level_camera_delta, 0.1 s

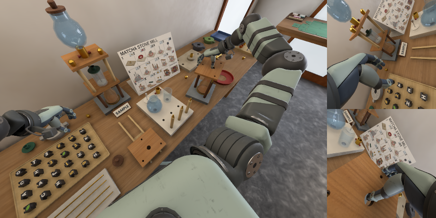R 251 414 575, -1 100 0, -87 -1 49, 68, tips 12 -1 105, 17 81 107, 4 78 106, -10 78 102. L -349 369 173, 1 100 0, 15 0 -99, 40, tips 13 -13 104, 20 -66 105, 5 -66 105, -9 -34 56. Base. Head -32 57. Camera 629, 0 84 54, 100 0 0

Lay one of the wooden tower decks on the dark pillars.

R500500501498499502485t500516501i500496501m500493499r500496501 L500500500500500500499t500499500i500500500m500500500r500500500 B500500500 E501500
